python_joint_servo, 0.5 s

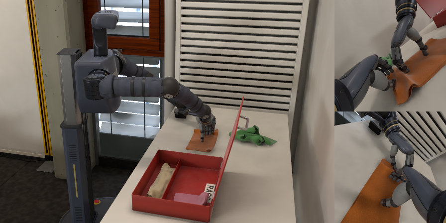R joints 94 5 -135 67 -18 22 115, 577 57 817, 1 3 -100, 22 97 4, 70, tips 15 4 124, 21 89 126, 4 89 126, -13 89 122, -28 91 109. L joints 41 49 -69 94 -21 -10 84, 608 146 825, 48 -35 -81, -69 42 -59, 18, tips 15 -30 124, 21 -63 125, 4 -63 125, -12 -64 121, -28 -66 109. Torso joints 683. Base. Camera 482 -1881 1747, -5 92 -38, 100 6 0
right.servo_j([1.644, 0.085, -2.358, 1.178, -0.318, 0.381, 2.016])
right.gripper.move(0.070)
right.move_thumb(0.015, 0.004, 0.124)
right.move_index(0.021, 0.089, 0.126)
right.move_middle(0.004, 0.089, 0.126)
right.move_ring(-0.013, 0.089, 0.122)
right.move_little(-0.028, 0.091, 0.109)
left.servo_j([0.709, 0.856, -1.204, 1.644, -0.368, -0.169, 1.458])
left.gripper.move(0.018)
left.move_thumb(0.015, -0.030, 0.124)
left.move_index(0.021, -0.063, 0.125)
left.move_middle(0.004, -0.063, 0.125)
left.move_ring(-0.012, -0.064, 0.121)
left.move_little(-0.028, -0.066, 0.109)
torso.move(0.683)
base.move(0.000, 0.000, 0.000)

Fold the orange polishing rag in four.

right.servo_j([1.635, 0.068, -2.354, 1.153, -0.315, 0.388, 2.017])
right.gripper.move(0.054)
right.move_thumb(0.016, 0.021, 0.123)
right.move_index(0.021, 0.079, 0.125)
right.move_middle(0.004, 0.082, 0.125)
right.move_ring(-0.013, 0.080, 0.122)
right.move_little(-0.027, 0.082, 0.109)
left.servo_j([0.707, 0.853, -1.203, 1.640, -0.369, -0.167, 1.458])
left.gripper.move(0.023)
left.move_thumb(0.014, -0.026, 0.125)
